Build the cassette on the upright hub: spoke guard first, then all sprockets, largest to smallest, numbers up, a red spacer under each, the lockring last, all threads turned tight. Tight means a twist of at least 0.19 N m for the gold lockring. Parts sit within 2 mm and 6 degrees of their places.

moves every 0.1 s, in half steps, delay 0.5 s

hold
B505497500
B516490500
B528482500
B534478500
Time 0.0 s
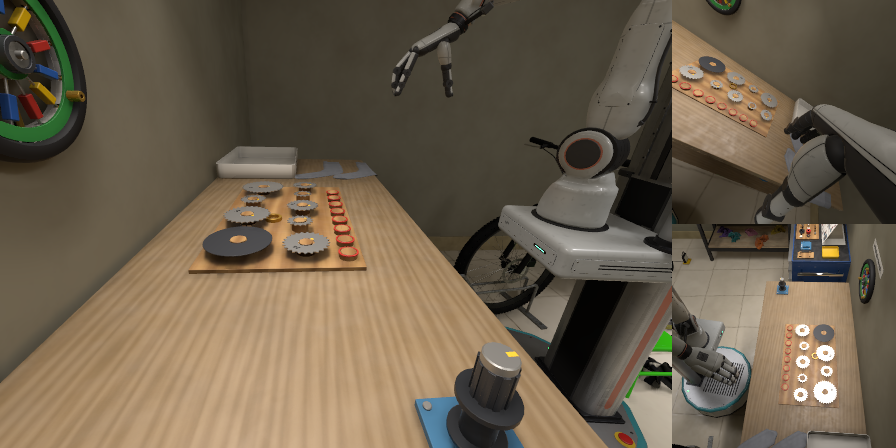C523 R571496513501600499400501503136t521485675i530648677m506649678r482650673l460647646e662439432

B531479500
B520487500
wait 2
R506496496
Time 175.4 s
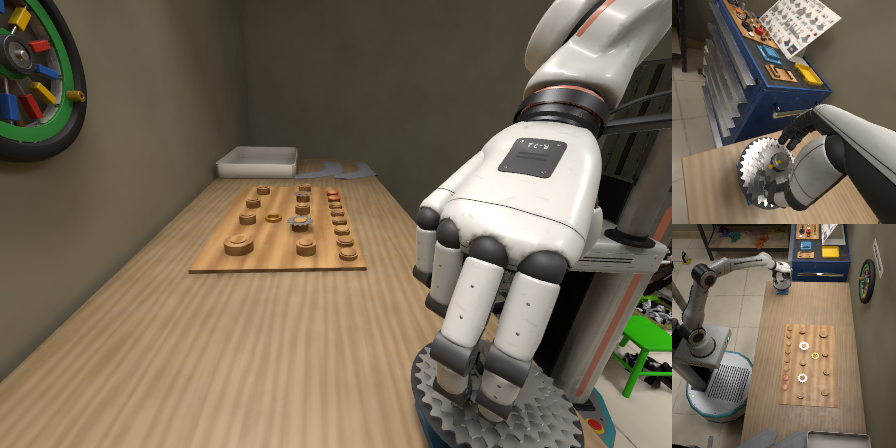C523 R537552299501600498428500430075t521518677i534615678m509615678r486558591l469556584e614454407

R491452547t500503500i500498500m500498500r500500499
R484472585500504500500t501506499i499497499m500498499r500500496l500501497
R478494616501510498500t500502500i500496500m500496500r500501500l500500501
R475504632503512499500t500503500i500495500m500495500r500500501l500500501
R473510631502510501500t500498500i500501500m500501500
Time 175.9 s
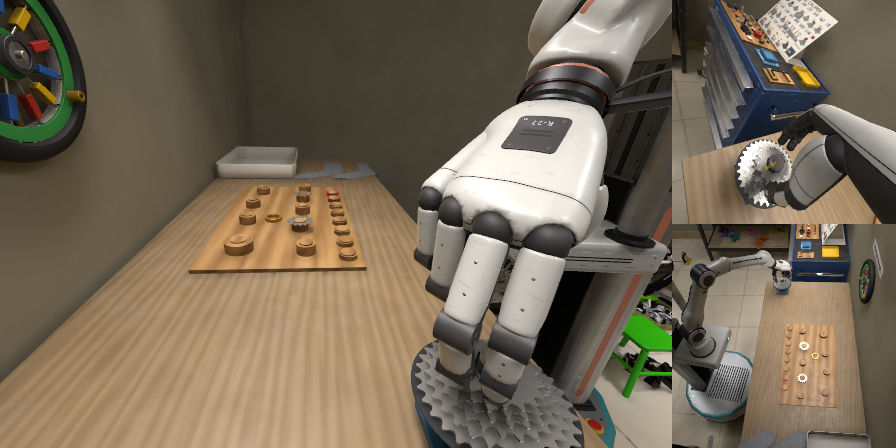C523 R537547300501600498428499430069t521521677i534611678m509612678r486557594l470555584e615453408

R473512631503510499500t500504500i500499500m500499500r500500499l501500499
R473512636503512499500t500501500r500500501l501500500
R475512632503512499500i500498500m500499500r499500500
R474514634503512499500t500505499i500496499m500497499r500501497l500500498
R472514633503512499500t500501500i500499500m500499500r500501500l500499500
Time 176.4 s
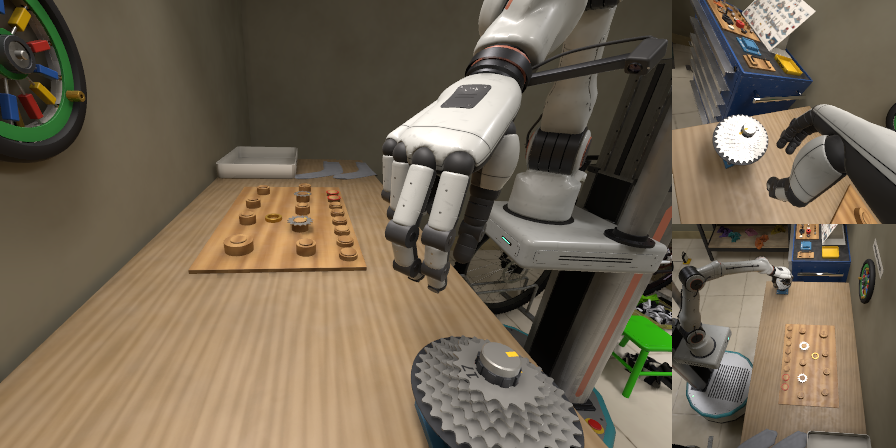C523 R532543327501600498424499435055t521528676i534604678m509604678r486557593l469556585e621445422

R472514637504512500500t500504500i500498500m500497500r500500498l500500498
R473512636504514500500t500498501i500502501m500501501r500499502l500500502
R473512636503514499500i500501500m500501500
R472514637503512499500r500500502
R474514634504512502500
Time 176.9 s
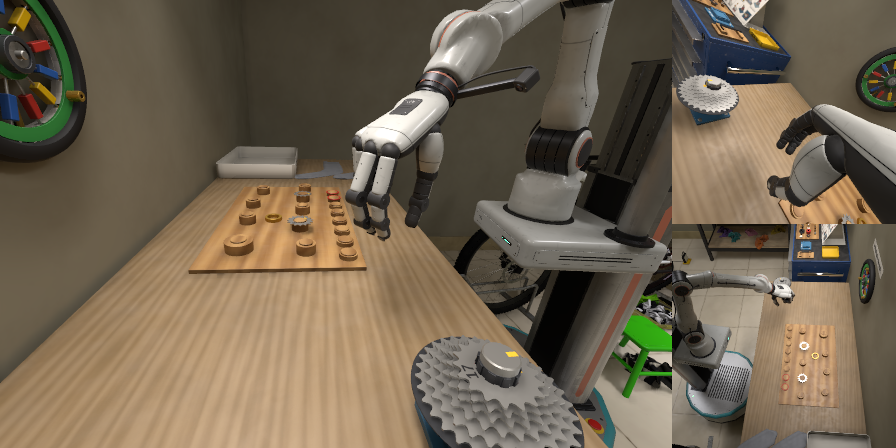C523 R525546363501600498417499444050t522531676i534602678m509603677r486557592l470556583e628441437

R473514636504514502500l501500500
R473514636504514500500
R472514633503512499500
R474514634503512499500
R473514636504512500500
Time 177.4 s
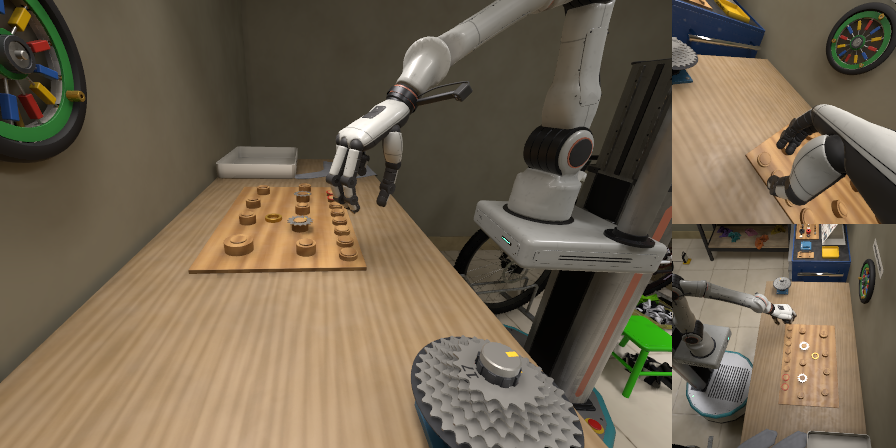C523 R518550399501600498411500454052t521530677i534603678m509603678r486557594l469555585e633439444

R473514636504512500500
R474514634503512499500
R474514629503512499500
R475518623504512500500
R480526603504510502500
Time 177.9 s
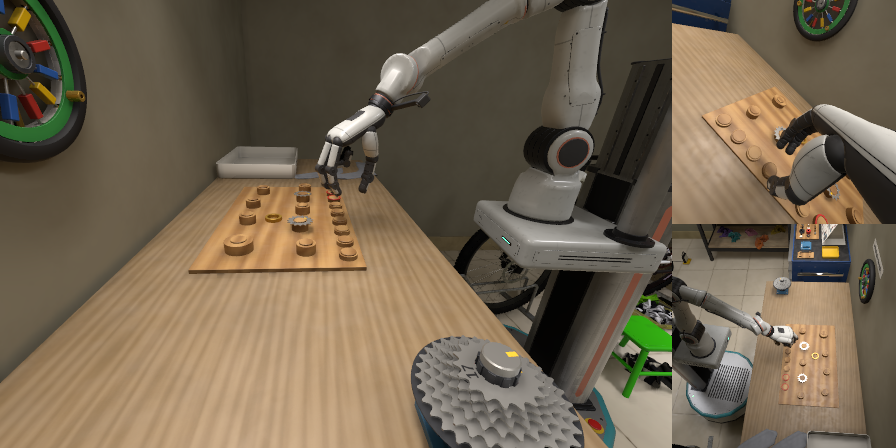C523 R511554435501600498406500465052t521530677i534603678m509603678r486557594l470555585e631440448

R486534575502508501500
R490534549
R494530522
R499520506
hold
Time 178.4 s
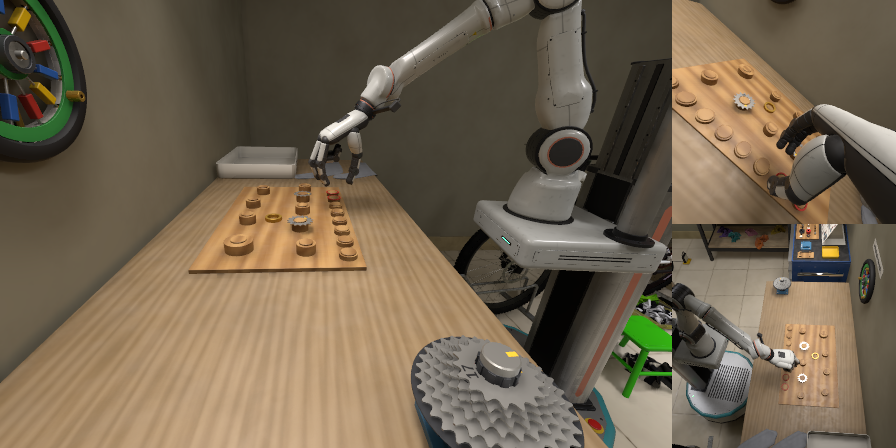C523 R504558469501600499403501475052t521530677i534603678m509603678r486557594l470555585e620442455

hold
hold
hold
hold
R502498496
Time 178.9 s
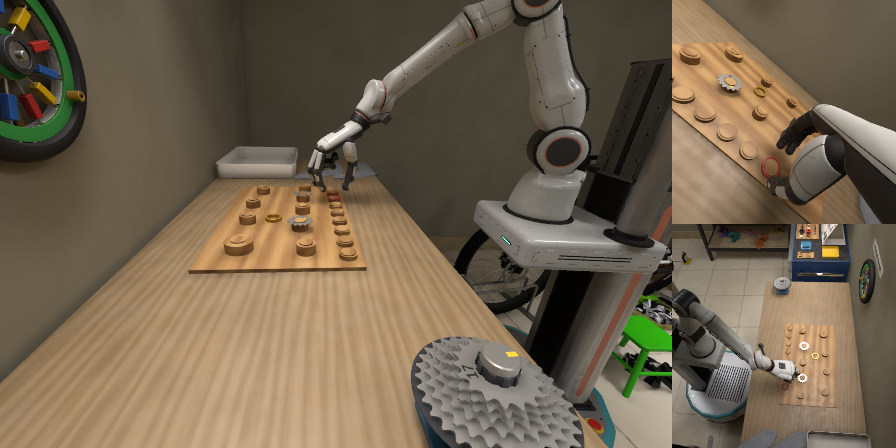C523 R502566478501600499402501478052t521530677i534603678m509603678r486557594l470555585e613445460

hold
hold
hold
R502516501
R502534501
R502536501
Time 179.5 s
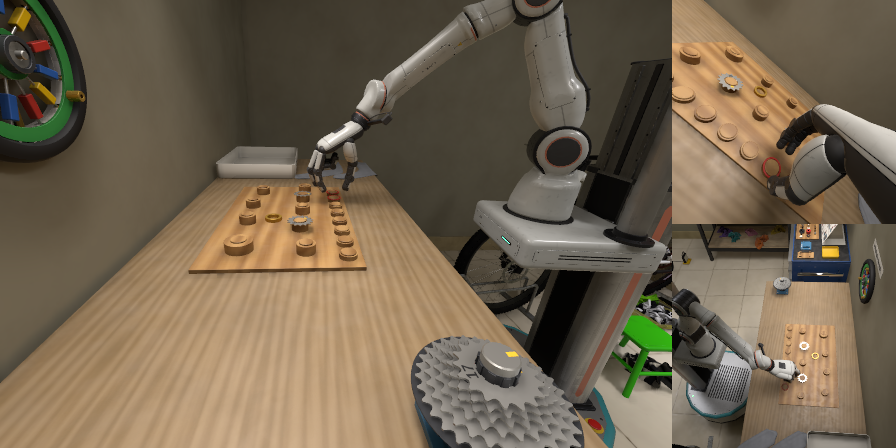C523 R502566478501600499403501478052t521530677i534603678m509603678r486557594l470555585e613445459

R502526501
R503516499
R503506499
hold
hold
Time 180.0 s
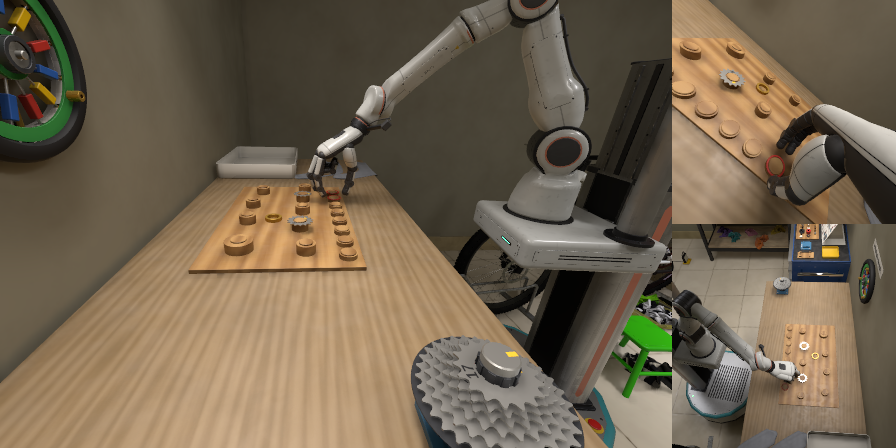C523 R502571478501600499403501478052t521530677i534603678m509603678r486557594l470555585e612446460

Rt500504500i500498500m500498500
Rt500506500i500495500m500495500
Rt500506500
Rt500505500i500495500m500495500
Rt500505500i500495500m500495500
Rt500500499i500495500m500495500
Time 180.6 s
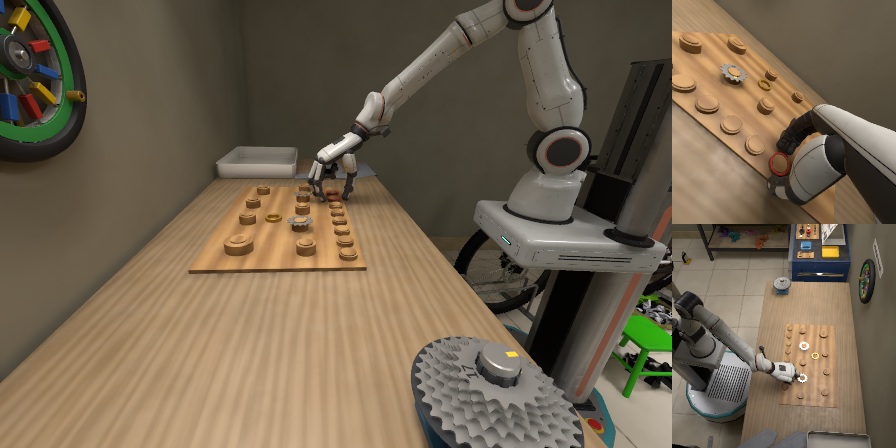C523 R502574478501600499403501478052t521530677i534603678m509603678r486557594l470555585e609447461

Ri500495500m500495500
Rt500502499i499500500m500501500
Rt500508499i500500499m500500499r500500499l500500499
Rt501512498i500499499m500499499r500500496l501500496
Rt500508499
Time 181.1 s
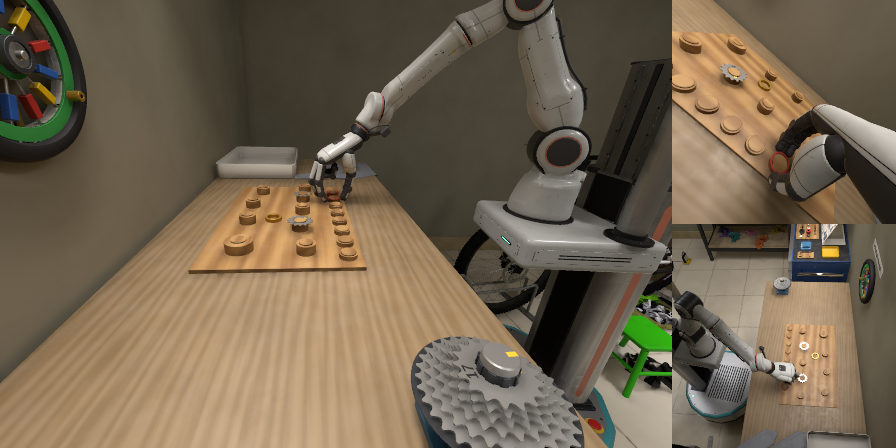C523 R502574478501600499402501478038t522536677i534596678m509596678r486557594l470555585e610447461

R500486500t500506499r500500496l501501496
R501472498t500506499m500497499r500500496l501501496
R503450495t501507499i499497500r500500496
R506438483r500501496l500501497
R511436454500498500500m500496499r500501496l500501497
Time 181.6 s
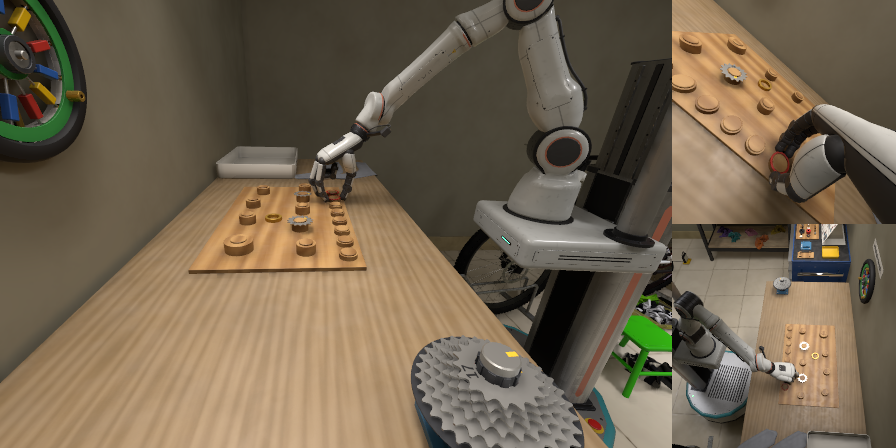C523 R502574478501600499403501478035t522538676i534594678m509595677r486557592l470556584e609447461

R518448424r500501496l500501497
R520466406500496500500r499501496l500501497
R522478398500496500500l500501497
R523488396500496500500
R524488394500496500500r500502499l500501499
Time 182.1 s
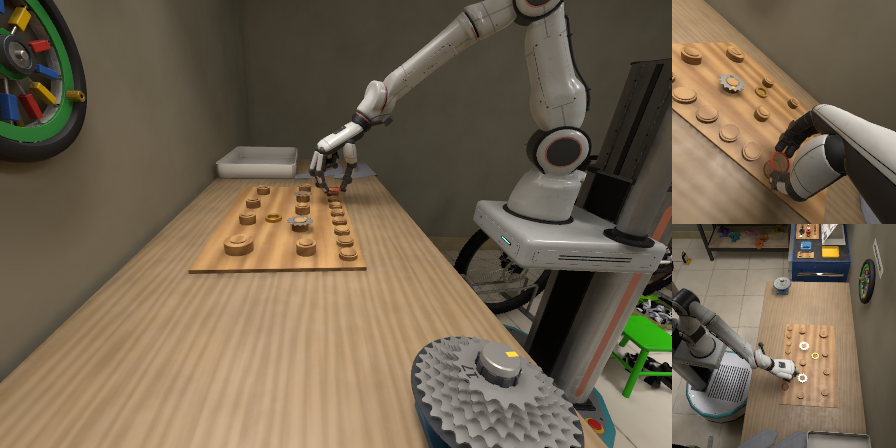C523 R503565476500600499402500478035t522538677i534594678m509595678r486557586l470557578e615444458

R523488396498496499500
R521488395498496499500
R522490398498496499500r499502499
R523488396498496499500
R523488396497496501500
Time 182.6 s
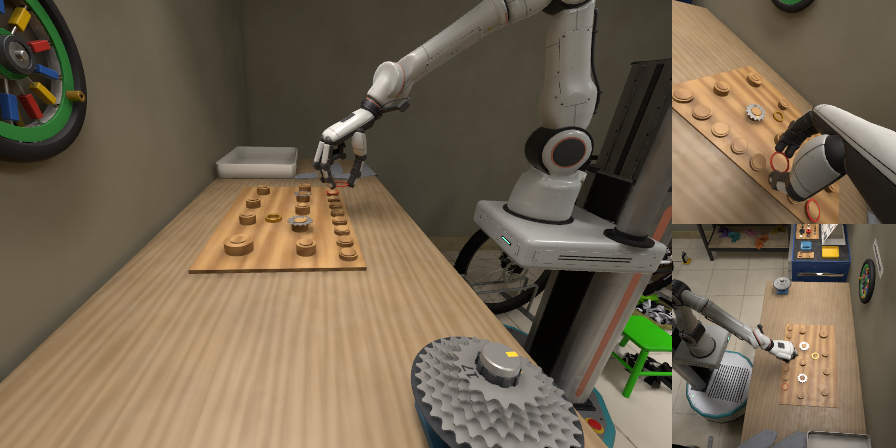C523 R507556452500600500403500475035t522538677i534594678m509595678r486558581l469559573e627440450

R523488396496496500500
R523488396496496498500
R522488393498496499500
R524490394498496499500
R523488396498496499500
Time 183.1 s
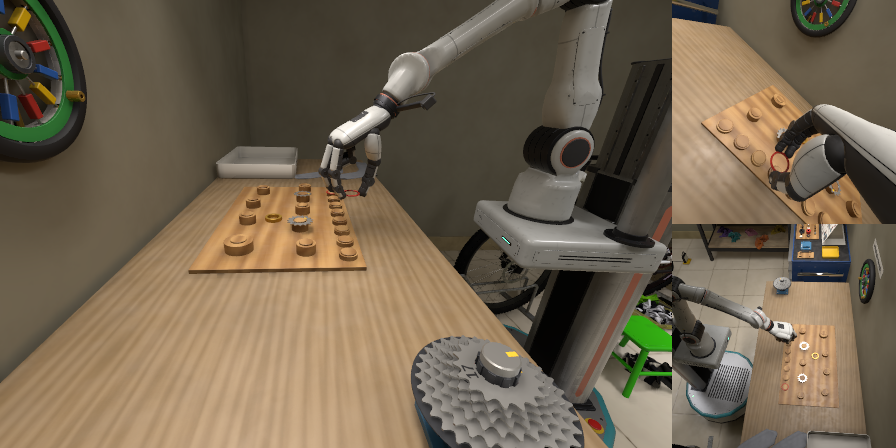C523 R513553423500600501404501472035t522538677i534594678m509595678r485561580l469559573e633439446

R523488396497496501500
R524490394496496500500
R525488397496494498500
R523488396
R522488398498496499500
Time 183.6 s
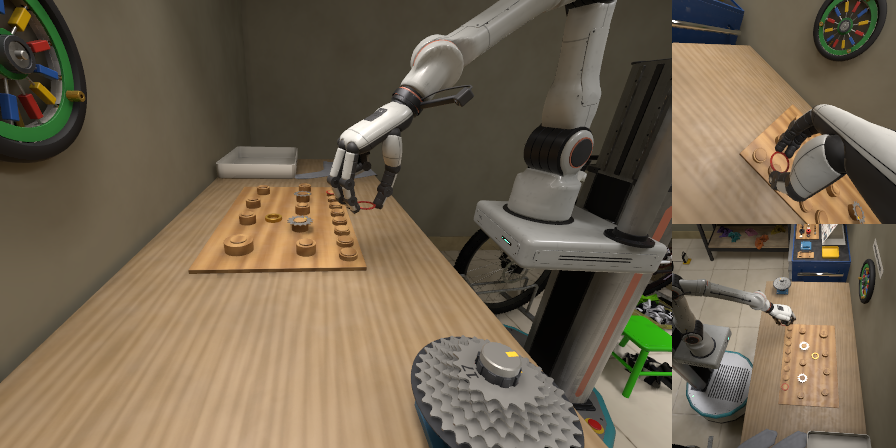C523 R519551394500600501405501468035t522538677i534594678m509595678r485561580l469560573e634439443

R522490398497496501500
R524488398497496501500
R524488398498496499500
R524488398498496499500
R522490398497496501500
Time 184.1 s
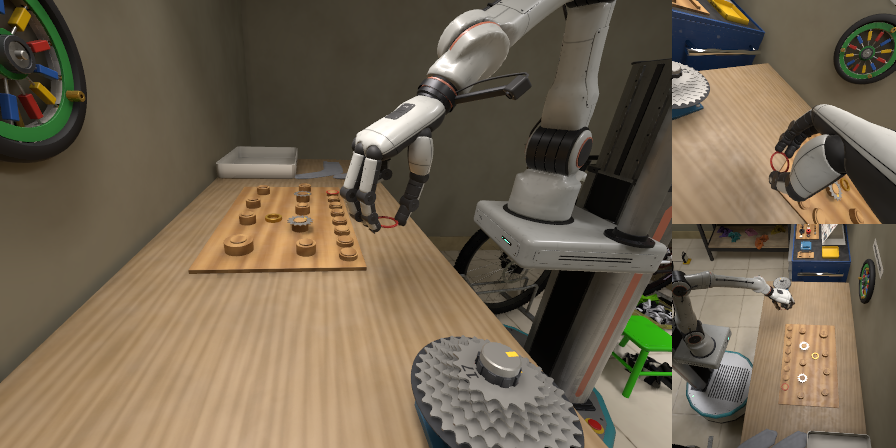C523 R524548366500600501407501464035t522538677i534594678m509595678r485561580l469560573e629441437

R522488398497496501500
R523490400498496499500
R523492400498496499500
R520496406497496501500
R520502416497496501500
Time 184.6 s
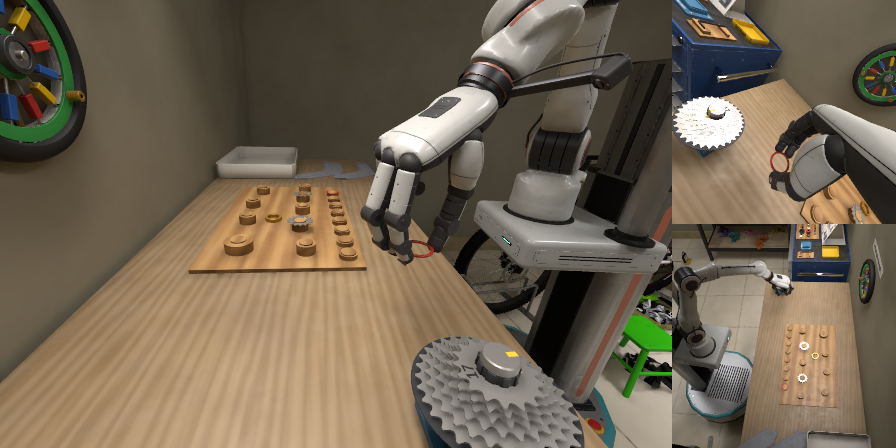C523 R530545337501600502408501461035t522538677i534594678m509595678r485561580l469560573e623444425

R515510436
R509516462497498501500
R503516484
R501508498
R502502501
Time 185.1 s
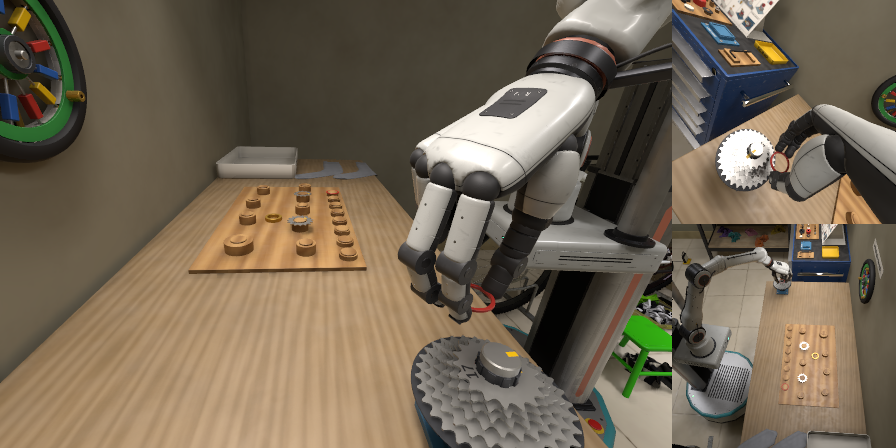C523 R535543309501600502409501458035t522538677i534594678m509595678r485561580l469560573e618451409

hold
R501498503
hold
Rt499507499i500496499
R500498504
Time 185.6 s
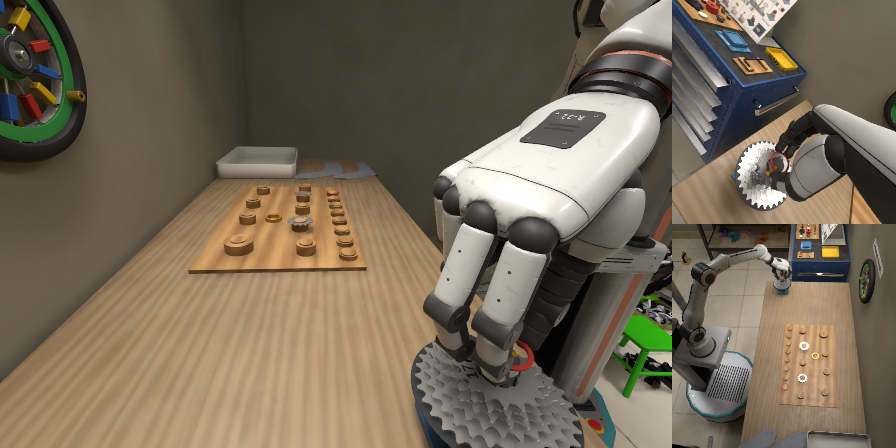C523 R537547299500600501410501457035t522538677i534594678m509595678r485561580l469560573e617456403

hold
hold
hold
R503502504502500501500
R503508504
R504512502502500501500t502507498
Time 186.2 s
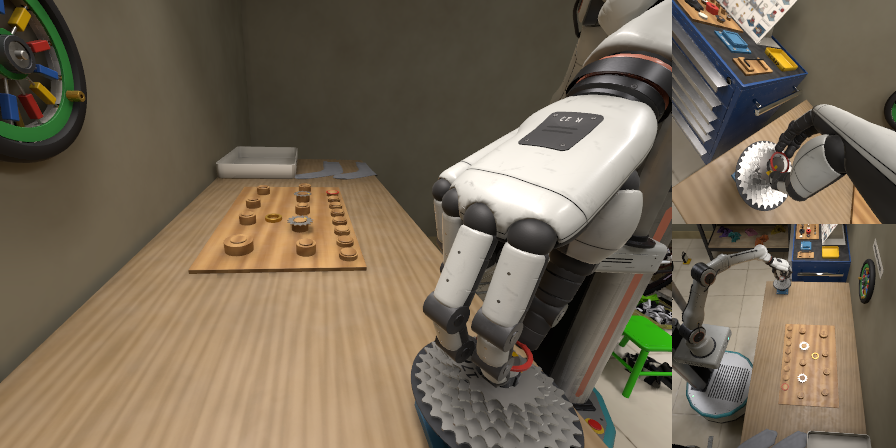C523 R537547299500600501410500457035t521538677i534594678m509595678r485561580l469560573e617456403

R502514501
hold
hold
hold
R503498504
hold
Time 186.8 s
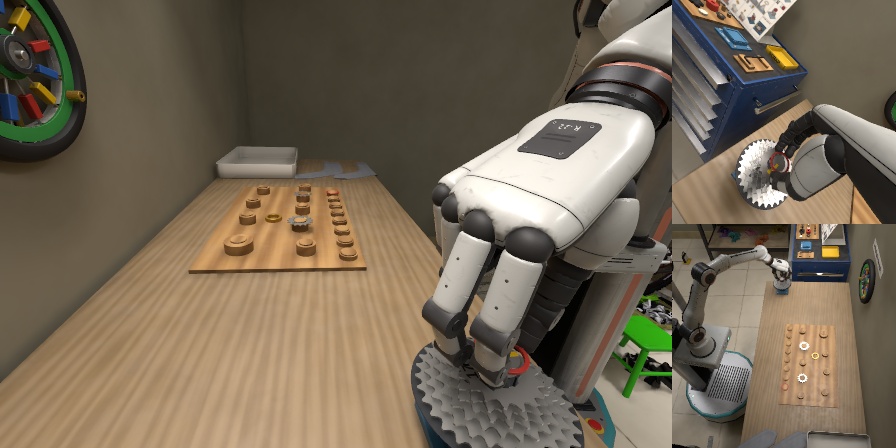C523 R537549299500600502410500457035t521538677i534594678m509595678r485561580l469560573e617456402

Rt500505499i499497499m500498499
Rt500502500i500499500m500499500
Rt500499500i500501500m500501500
Rt500499500i500502500m500501500
Rt500498500i500502500m500502500
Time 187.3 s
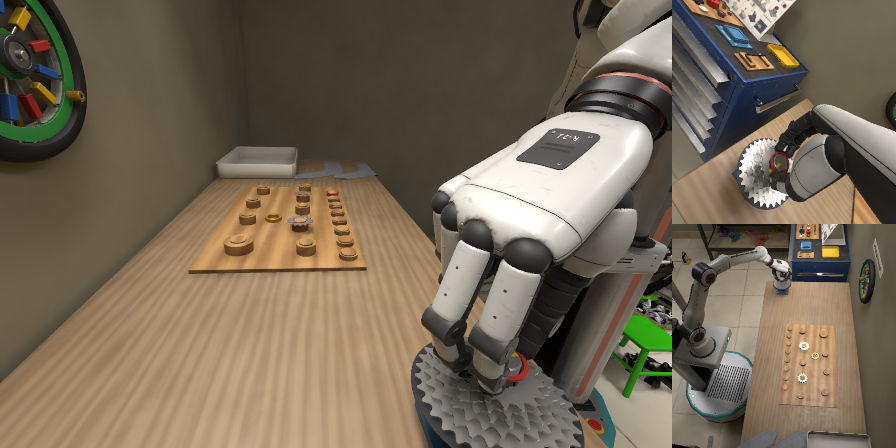C523 R537550299500600502410500457035t522538676i534594678m509595678r485561580l469560573e616456402

Rt500498500i500503500m500503500
Rt500496500i500504500m500504500
Rt500497500i500504500r500499502l500499502
Rr500499505l501497507
Rr500498505l501498504
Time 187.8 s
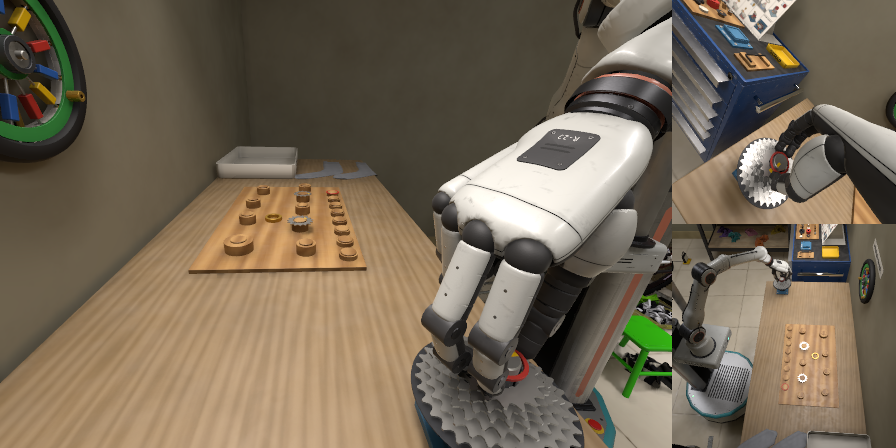C523 R537551299500600502410500457038t522536677i534595678m509596678r485561580l469560573e617456402

Rr500498509l501498507
Rl501499506
Rr500501505
Rr500500503
Rl501500502
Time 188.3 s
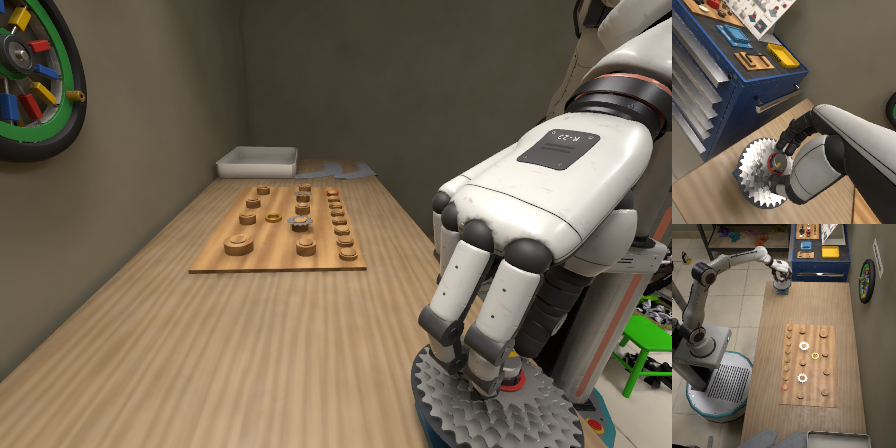C523 R537551299500600502410500457046t521533677i534600678m509600678r485560583l469557577e617456402

R502496501t500497500i499503500m500503500
R502484501t500492500i499508500m500508500r500499501
R500472504t500489500i500511500m500511500r500499501
R493460519
R485456537t500495500
R471470566500496500500
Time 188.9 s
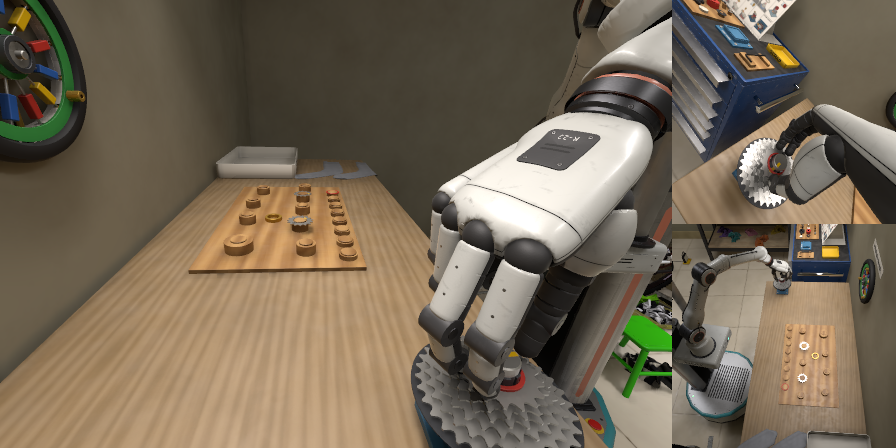C523 R537551299500600502410500457046t521533677i534600678m509600678r486558592l470556584e617456402

R457490595500494500500
R449504613498492499500
R446510618498492499500
R446516623500492500500
R446516623500492500500
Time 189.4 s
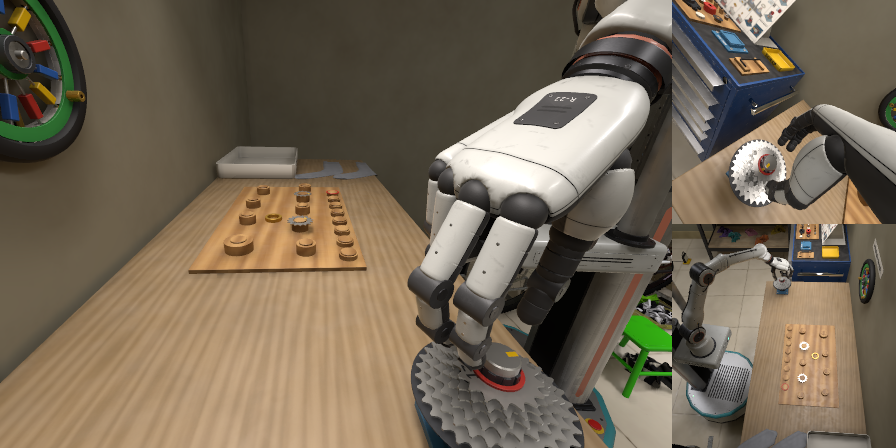C523 R536543303499600502410500457069t521522677i534612678m509612678r486557594l470556585e617454406

R446516618500492500500
R444518622502492501500
R444518624502492501500
R446516623500490500500
R447516621500490500500
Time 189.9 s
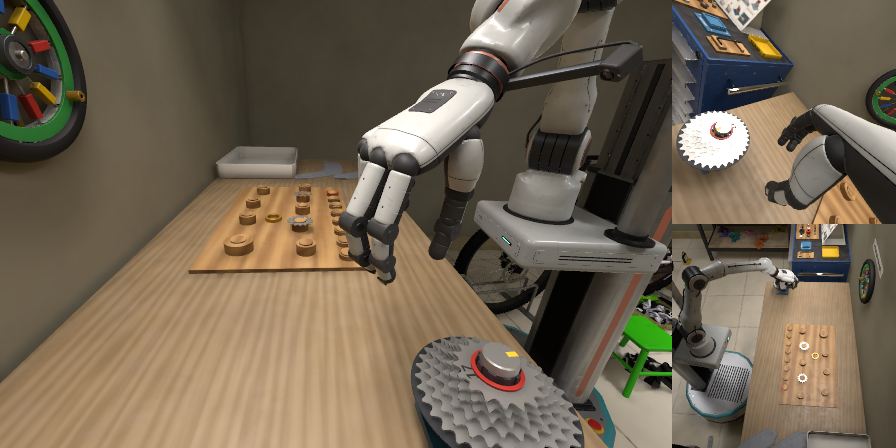C523 R522544332499600501413500450070t521521677i534612678m509612678r486557594l470556585e618446422

R446518623499490502500
R446518623499492502500
R446518623502492501500
R447518621502490501500
R448518619502490501500
